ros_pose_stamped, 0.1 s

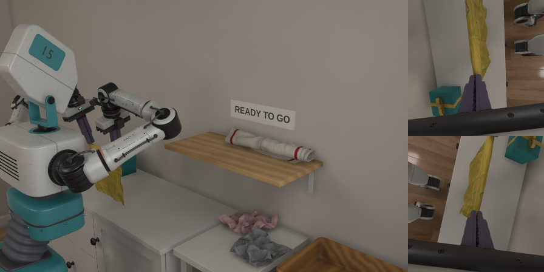R 355 5 310, 23 23 -95, 96 7 25, 2. L 354 210 306, 26 -9 -96, -96 -6 -26, 2. Base. Camera -529 -1360 839, 68 68 -29, 71 -71 -1
right_pose: {position: {x: 0.3548, y: 0.0048, z: 0.3098}, orientation: {x: 0.661, y: 0.732, z: 0.165, w: 0.009}}
right_gripper: {position: 0.0015}
left_pose: {position: {x: 0.3541, y: 0.2104, z: 0.3061}, orientation: {x: -0.716, y: 0.684, z: -0.127, w: 0.059}}
left_gripper: {position: 0.0021}
base: {forward: 0.0000, left: 0.0000, turn_left: 0.000}

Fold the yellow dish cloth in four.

right_pose: {position: {x: 0.3563, y: 0.0049, z: 0.3033}, orientation: {x: 0.661, y: 0.732, z: 0.165, w: 0.010}}
right_gripper: {position: 0.0000}
left_pose: {position: {x: 0.3563, y: 0.2108, z: 0.3006}, orientation: {x: -0.716, y: 0.684, z: -0.127, w: 0.060}}
left_gripper: {position: 0.0033}
base: {forward: -0.0001, left: 0.0001, turn_left: 0.000}
